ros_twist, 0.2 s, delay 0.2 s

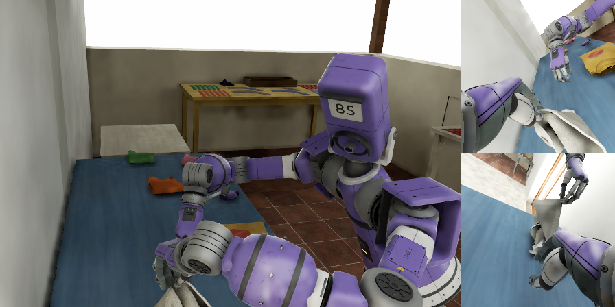R 506 -87 932, 0 0 -100, 42 91 0, 32, tips 15 23 124, 21 70 126, 4 70 125, -12 71 121. L 584 136 1026, 7 -22 -97, -30 92 -23, 0, tips 15 -44 123, 20 -58 126, 4 -53 124, -13 -49 122. Base. Camera 696 855 1560, -27 -91 -32, -96 27 5

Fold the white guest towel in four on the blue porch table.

right_twist: {linear: {x: 0.000, y: 0.000, z: 0.000}, angular: {x: 0.00, y: 0.00, z: 0.00}}
right_gripper: {position: 0.032}
right_thumb: {thumb_x: 0.000, thumb_y: 0.000, thumb_z: 0.000}
right_index: {index_x: 0.000, index_y: 0.000, index_z: 0.000}
right_middle: {middle_x: 0.000, middle_y: 0.000, middle_z: 0.000}
right_ring: {ring_x: 0.000, ring_y: 0.000, ring_z: 0.000}
left_twist: {linear: {x: -0.010, y: -0.031, z: 0.095}, angular: {x: 0.04, y: 0.00, z: 0.33}}
left_gripper: {position: 0.000}
left_thumb: {thumb_x: 0.000, thumb_y: 0.000, thumb_z: 0.000}
left_index: {index_x: 0.000, index_y: 0.000, index_z: 0.000}
left_middle: {middle_x: 0.000, middle_y: 0.000, middle_z: 0.000}
left_ring: {ring_x: 0.000, ring_y: 0.000, ring_z: 0.000}
cmd_vel: {linear: {x: 0.000, y: 0.000}, angular: {z: 0.00}}
